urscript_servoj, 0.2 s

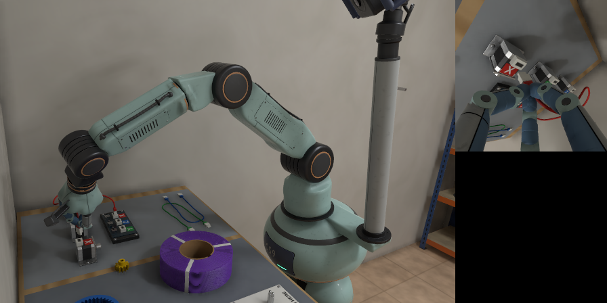R joints -1 38 71 -36 66 97, 589 -121 119, 1 -54 -84, 20 -83 53, 0, tips 0 -9 146, 6 1 149, -6 1 149. Torso joints 202. Base. Camera 682 716 552, -50 -82 -29, -86 51 6
servoj([-0.0235, 0.6606, 1.2414, -0.6342, 1.1495, 1.6856])
rq_move(255)
set_thumb([0.000, -0.009, 0.146])
set_index([0.006, 0.001, 0.149])
set_middle([-0.006, 0.001, 0.149])
set_torso([0.202])
set_base([0.000, 0.000, 0.0000])

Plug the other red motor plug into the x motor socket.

servoj([-0.0237, 0.6611, 1.2404, -0.6343, 1.1503, 1.6855])
rq_move(253)
set_thumb([0.000, -0.002, 0.142])
set_index([-0.009, -0.005, 0.140])
set_middle([0.009, -0.006, 0.140])
